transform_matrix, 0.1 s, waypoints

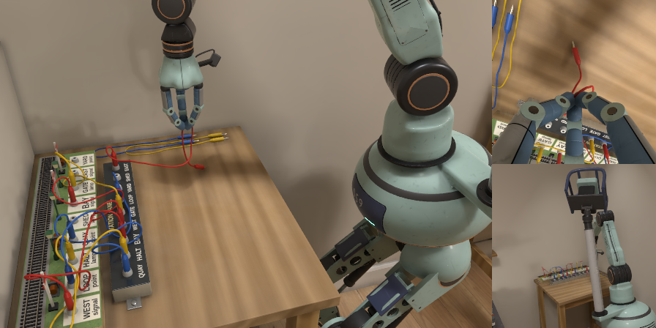R 433 -125 145, 0 0 -100, 7 100 0, 0, tips 0 -6 148, 6 4 149, -5 3 149. Base. Camera 557 744 612, -24 -80 -55, -96 29 0
matrix: -0.997 0.074 0.002 0.433 0.074 0.997 0.004 -0.125 -0.001 0.004 -1.000 0.145; gripper: 0.000; thumb: 0.000 -0.006 0.148; index: 0.006 0.004 0.149; middle: -0.005 0.003 0.149
base: 0.000 0.000 0.000

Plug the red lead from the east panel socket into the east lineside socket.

matrix: -0.987 -0.160 0.005 0.465 -0.160 0.987 0.003 -0.129 -0.006 0.002 -1.000 0.115; gripper: 0.003; thumb: 0.000 0.006 0.141; index: -0.010 -0.006 0.139; middle: 0.010 -0.006 0.139
